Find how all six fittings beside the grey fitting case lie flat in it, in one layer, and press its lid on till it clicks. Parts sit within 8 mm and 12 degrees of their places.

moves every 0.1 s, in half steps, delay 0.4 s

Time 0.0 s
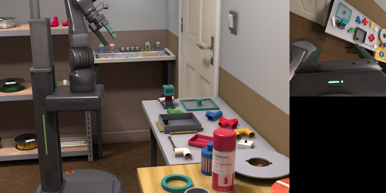C516 R460578769557582489543460419110e399507861

hold
B500498500
B502491500
R502500499 B504482500
B505473500
B506466500
B508459500
B509452500
B510446500
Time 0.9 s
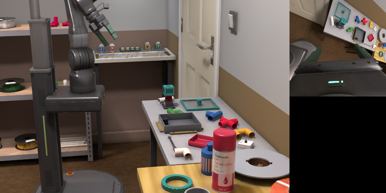C516 R461578764557582489543460419110e399507857

B511441500
B512437500
B513434500
B513433500
B513433501
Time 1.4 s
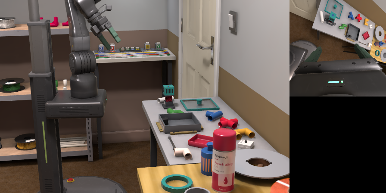C516 R466578738557582489543460419110e404507833

B513433501
B512435500
B512438500
B511442500
B510447500
